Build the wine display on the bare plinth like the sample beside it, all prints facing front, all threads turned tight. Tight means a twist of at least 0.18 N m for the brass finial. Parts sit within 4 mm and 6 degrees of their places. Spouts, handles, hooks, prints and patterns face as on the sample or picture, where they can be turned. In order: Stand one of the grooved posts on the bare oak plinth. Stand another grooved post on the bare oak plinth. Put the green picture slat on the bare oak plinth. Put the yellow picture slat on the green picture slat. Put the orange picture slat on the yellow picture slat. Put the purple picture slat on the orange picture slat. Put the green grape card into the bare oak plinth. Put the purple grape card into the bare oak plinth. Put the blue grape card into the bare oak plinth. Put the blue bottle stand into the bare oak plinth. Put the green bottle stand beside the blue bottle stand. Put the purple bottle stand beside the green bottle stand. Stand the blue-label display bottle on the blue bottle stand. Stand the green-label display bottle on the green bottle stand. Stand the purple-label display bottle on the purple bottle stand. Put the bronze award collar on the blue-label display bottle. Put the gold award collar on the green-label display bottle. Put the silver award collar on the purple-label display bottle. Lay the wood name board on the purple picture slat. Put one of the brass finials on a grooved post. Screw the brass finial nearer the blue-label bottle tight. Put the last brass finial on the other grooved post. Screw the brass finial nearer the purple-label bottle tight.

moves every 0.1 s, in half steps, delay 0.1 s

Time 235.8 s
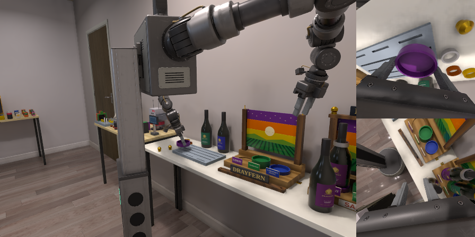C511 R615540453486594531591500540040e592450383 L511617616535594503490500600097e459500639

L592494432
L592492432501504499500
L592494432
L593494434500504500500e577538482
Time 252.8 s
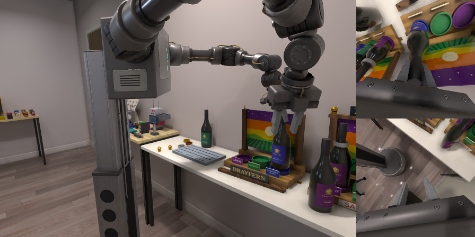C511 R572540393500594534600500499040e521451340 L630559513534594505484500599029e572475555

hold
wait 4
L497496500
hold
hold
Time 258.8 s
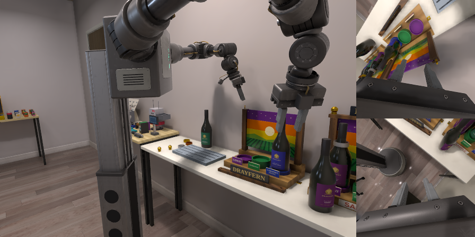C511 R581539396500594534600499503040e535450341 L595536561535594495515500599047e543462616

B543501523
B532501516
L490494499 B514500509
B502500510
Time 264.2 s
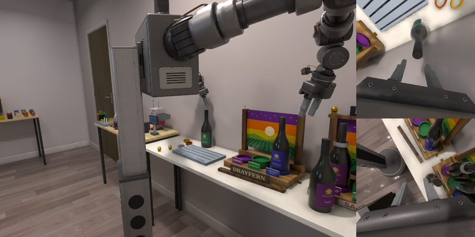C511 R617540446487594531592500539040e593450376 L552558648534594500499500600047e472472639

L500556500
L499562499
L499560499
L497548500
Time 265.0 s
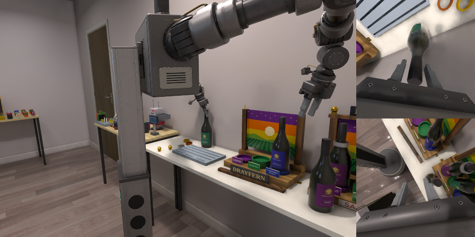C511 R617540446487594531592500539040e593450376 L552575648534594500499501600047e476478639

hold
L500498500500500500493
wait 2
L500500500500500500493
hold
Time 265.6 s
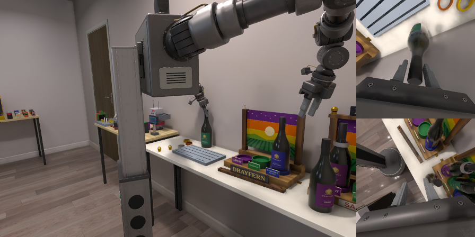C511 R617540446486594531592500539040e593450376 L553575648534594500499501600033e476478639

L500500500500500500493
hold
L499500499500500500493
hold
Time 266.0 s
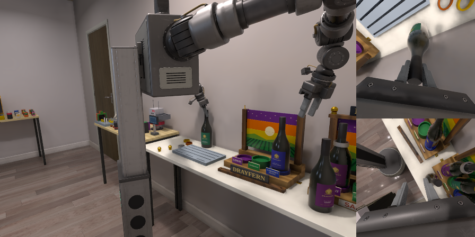C511 R617540446486594531592500539040e593450376 L552575648534594500499501600029e476478639

hold
L500486500500500500504
L501460499
L507440484501502499500
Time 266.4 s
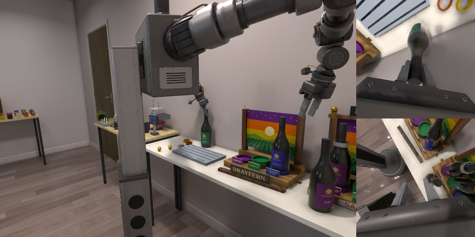C511 R617540446486594531592500539040e593450376 L553571648534594500499501600029e475477639

L510438457501504499500
L518448426500506500500
L524466405500508500500e518488501
L530480393499508499500e531492499
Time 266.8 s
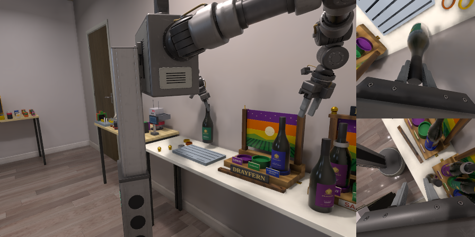C511 R617540446487594531592500539040e593450376 L556562635534594500503499600029e475474639

L528486389499508499500e541496497
L527484390499510501500e552492497
L527482390500510500500
L528482389499510499500
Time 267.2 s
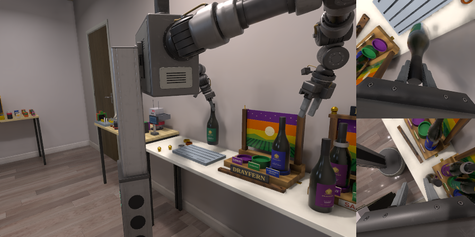C511 R617540446487594531592500539040e593450377 L562559609534594497510499599029e486472638

L527484390499508499500
L530482393500508500500e587490481
L534482394500510500500e596488475
L541482398497510500500e597486468
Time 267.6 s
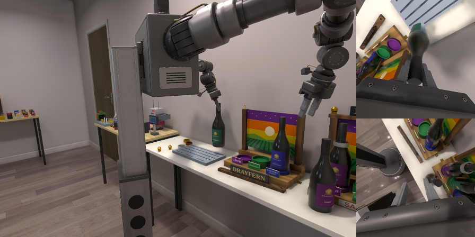C511 R617540446487594531592500539040e593450376 L568555587534594495516500599029e503471634

L548482402497510500500
L554482408500508500500
L563480411501508499500
L570482415500508497500
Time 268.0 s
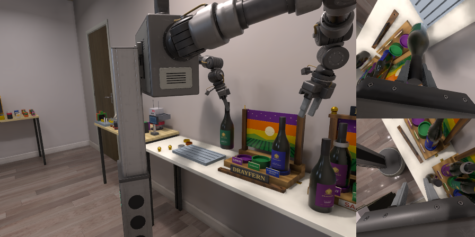C511 R617540446487594531592500539040e593450376 L580552568533594493522500597029e524469624

L574480416499510499500e587482434
L574482419500510500500
L574480422501510499500
L576480420499508499500
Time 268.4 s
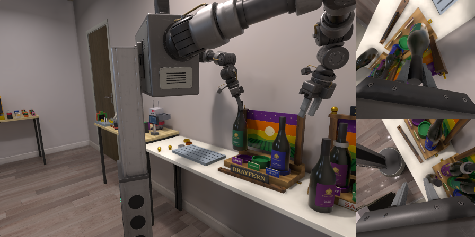C511 R617540446487594531592500539040e593450376 L596549551532594490529500596029e542466609

L576480420499508499500
L573484423499508499500
L566490430501508499500e552492422
L551504446501506499500e539496435
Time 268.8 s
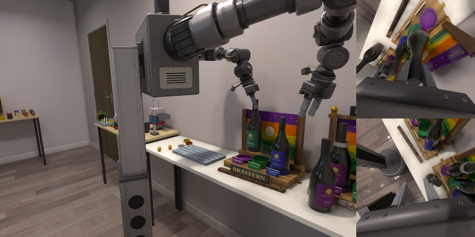C511 R617540446486594531592500539040e593450376 L611546535532594488534500594029e553465593

L532522467
L512532487499502499500
L501530499
L497520503500500500500
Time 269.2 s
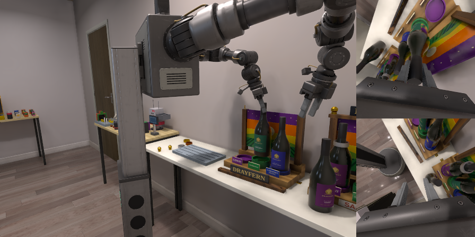C511 R617540446486594531592500539040e592451376 L613552532532594487536500593029e557469588

L499508501
hold
hold
hold
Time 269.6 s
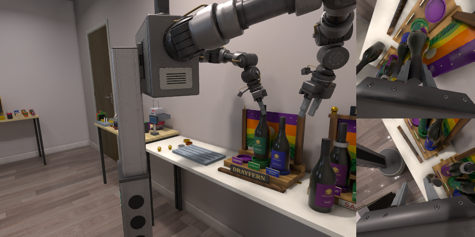C511 R617540446486594531592500539040e592451376 L613553532532594488535500594029e557470588

hold
hold
hold
hold
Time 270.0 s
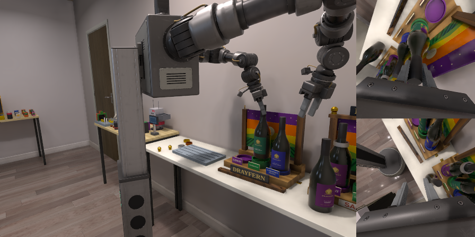C511 R617540446486594531592500539040e592451376 L613553532532594488535500594029e557470588

hold
L497508500
L494518503
L496528504
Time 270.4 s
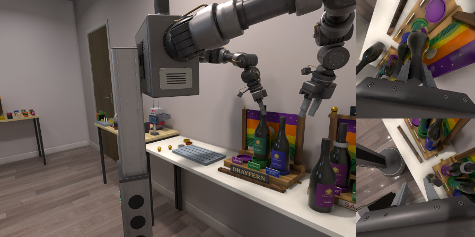C511 R617540446486594531592500539040e592451376 L613555532532594488535500594029e557471588

L497528503
L500526500
L499518499
L499508499
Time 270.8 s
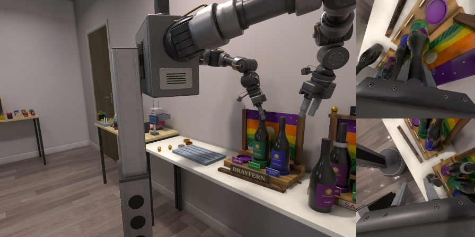C511 R617540446486594531592500539040e592451376 L613561532532594488535500594029e557475588

hold
hold
hold
R516508501500498500507 L500504500499500501512
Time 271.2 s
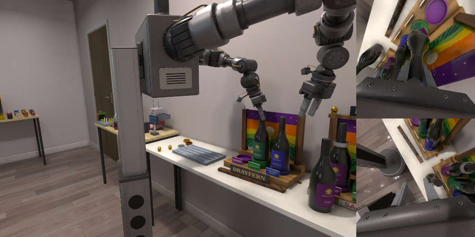C511 R617540446486594531592500539040e592451376 L613561532532594488535500594029e557475588

R534516502500496500500
R560528504500494500500 L500502500
R577536506500490500500 L501496501
R581542508500490500500 L501484501
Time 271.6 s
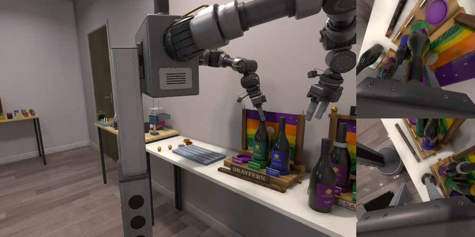C511 R628545446485594531590500544047e597454384 L613561532532594487535500594041e557475588

R574544506500492500500 L500466500
R547544503 L499440501
R518538501500498497500 L496424502e497444503
R504524498 L483434506
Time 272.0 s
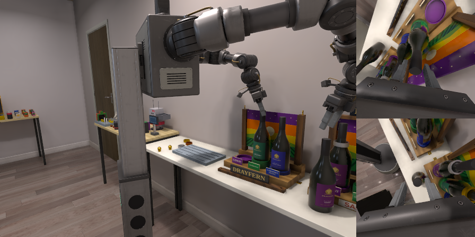C511 R638555447483594530588500547047e601460394 L613548533532594487535501594041e556468589

L466460515500498500500
L446500531500494500500
R499498504500500500500 L428534544500492500500
L416552550500492500500
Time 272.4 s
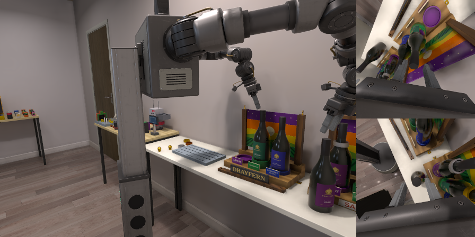C511 R638556447484594530588500547047e601461394 L600550540533594489531500595041e551466597

L415552549500492500500
L415550546501492501500
L416548545501492501500e456530552
R500500497 L415550546500492500500e449530551
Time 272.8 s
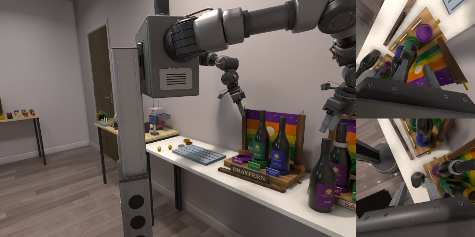C511 R639555447484594530588500547047e602460394 L583560550533594491526500597041e542474609

L416550548500492500500
L415552549499492501500
L418550549500492500500
L416550548500492500500
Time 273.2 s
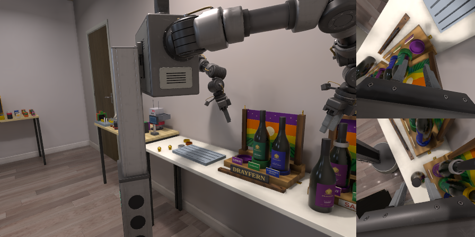C511 R639556447484594530588500547047e602460394 L566571560534594493520500598041e529482620

L418548546500492500500
L415550546500492500500
L418548546500492500500
L433540539500494500500
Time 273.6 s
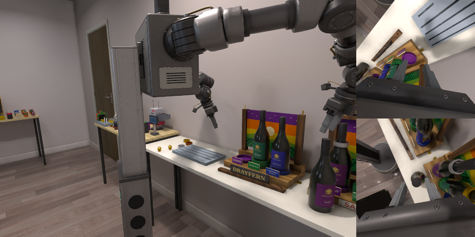C511 R638555447484594530588500547047e602460394 L549581569534594495514500599041e511491629

L455526527500496500500
L476514513
hold
hold
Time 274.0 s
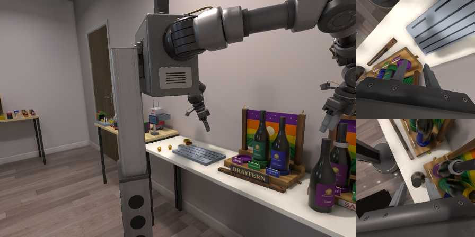C511 R638555447484594530588500547047e602460394 L544583572534594495513500599041e502493632

hold
hold
hold
hold
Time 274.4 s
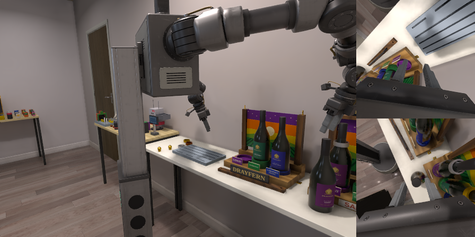C511 R638555447484594530588500547047e602460394 L544583572534594495513500599041e502493632

hold
hold
R499516499
R497532500
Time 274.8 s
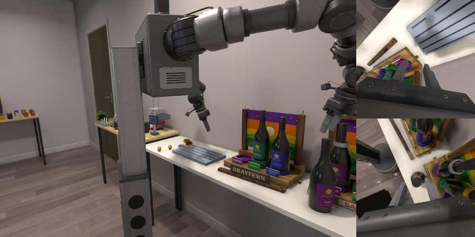C511 R638556447484594530588500547047e602461394 L545583572534594495513500599041e502493632

R496548502
R499554501
R500562500
R500560500
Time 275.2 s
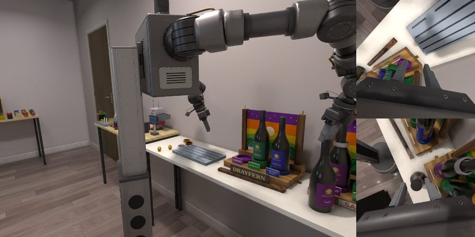C511 R638568447484594530588500547047e603468397 L545583572534594495513500599041e502493632

R500550500
R500534500
R500518500
hold
